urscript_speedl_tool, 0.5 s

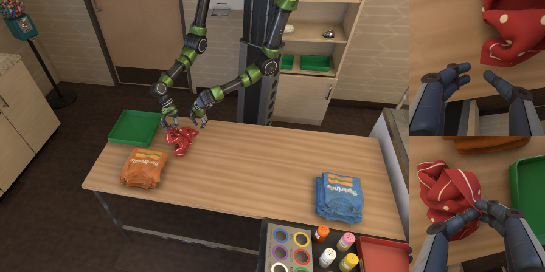R -263 1083 1088, -18 97 -17, -94 -12 31, 0, tips 0 -5 140, 12 5 144, -12 7 144. L -96 1116 1138, 0 100 0, -87 0 50, 20, tips 0 19 146, 12 -18 147, -12 -18 147. Base. Camera 1190, -4 73 68, 100 6 0

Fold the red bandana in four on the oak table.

speedl(in_tool([0.000, 0.000, 0.000, 0.00, 0.00, 0.00]), a=5) # right
rq_move(255) # right
set_thumb([0.000, 0.000, 0.000]) # right
set_index([0.000, 0.000, 0.000]) # right
set_middle([0.000, 0.000, 0.000]) # right
speedl(in_tool([0.017, 0.046, 0.068, 0.04, 0.00, 0.00]), a=5) # left
rq_move(214) # left
set_thumb([0.000, 0.000, 0.000]) # left
set_index([0.000, 0.000, 0.000]) # left
set_middle([0.000, 0.000, 0.000]) # left
set_base([0.000, 0.000, 0.000])
